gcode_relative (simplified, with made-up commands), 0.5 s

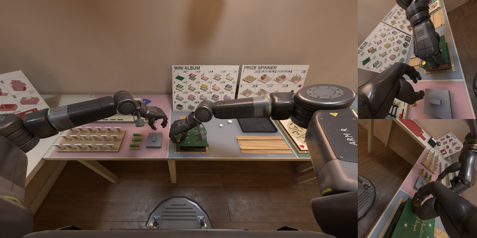R 404 2 77, 0 -1 -100, 2 100 -1, 9, tips 14 35 124, 24 61 125, 6 58 125, -10 41 59, -21 41 54. L 463 103 115, 0 0 -100, -50 87 0, 28, tips 15 -25 125, 24 -68 125, 6 -68 126, -10 -40 66, -21 -39 59. Base. Head 0 47. Camera 85 0 601, 66 0 -75, 0 -100 0

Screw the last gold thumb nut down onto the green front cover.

T1 G91 G1 X-0.9 Y0.1 Z-0.5 A0.0 B0.0 C-28.3 S0.0
T1 M100 (ring) -0.9 1.4 -2.5
T1 M100 (little) -0.4 1.1 -2.2
T2 G91 G1 X0.2 Y0.2 Z-0.1 A0.0 B0.0 C0.0 S27.5
